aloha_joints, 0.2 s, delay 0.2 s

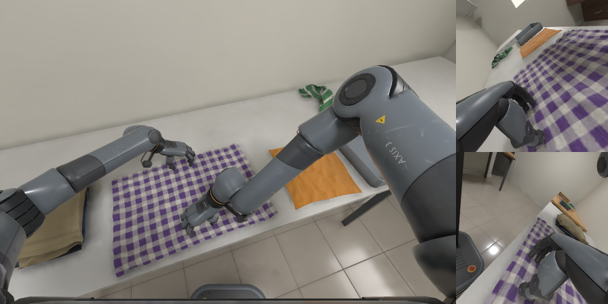R joints 90 23 -130 107 56 2 12, 341 85 838, 0 1 -100, -36 93 1, 52, tips 17 13 124, 27 82 125, 6 81 125, -16 82 121. L joints 36 48 -51 82 87 -48 -47, 587 188 838, 0 0 -100, -37 93 0, 52, tips 17 -13 124, 27 -81 125, 6 -81 125, -16 -81 121. Torso joints 756. Base. Head 0 52. Camera 126 0 1504, 62 0 -78, 0 -100 0
[0.632, 0.841, -0.896, 1.423, 1.525, -0.840, -0.829, 0.54, 0.017, -0.013, 0.124, 0.027, -0.081, 0.125, 0.006, -0.081, 0.125, -0.016, -0.081, 0.121, 1.577, 0.408, -2.262, 1.860, 0.982, 0.034, 0.213, 0.54, 0.017, 0.013, 0.124, 0.027, 0.082, 0.125, 0.006, 0.081, 0.125, -0.016, 0.082, 0.121, 0.756, 0.000, 0.000, 0.000, -0.001, 0.902]

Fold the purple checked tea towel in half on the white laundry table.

[0.634, 0.814, -0.902, 1.388, 1.521, -0.831, -0.845, 0.54, 0.017, -0.013, 0.124, 0.027, -0.081, 0.125, 0.006, -0.081, 0.125, -0.016, -0.081, 0.121, 1.560, 0.387, -2.270, 1.833, 0.983, 0.036, 0.212, 0.54, 0.017, 0.013, 0.124, 0.027, 0.081, 0.125, 0.006, 0.082, 0.125, -0.016, 0.082, 0.121, 0.756, 0.000, 0.000, 0.000, -0.003, 0.902]
